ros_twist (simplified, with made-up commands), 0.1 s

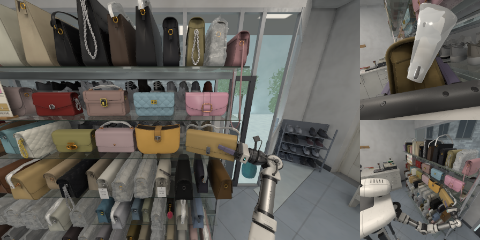R 808 -211 1205, 40 89 23, 91 -41 0, 65. Base. Head 0 17. Camera 264 0 1498, 96 0 -30, 0 -100 0

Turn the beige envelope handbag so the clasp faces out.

twist: {linear: {x: 0.051, y: 0.029, z: -0.061}, angular: {x: -0.17, y: 0.08, z: 0.00}}
gripper: {position: 0.055}
cmd_vel: {linear: {x: 0.000, y: 0.000}, angular: {z: 0.00}}
head: {pan: 0.00, tilt: 0.00}
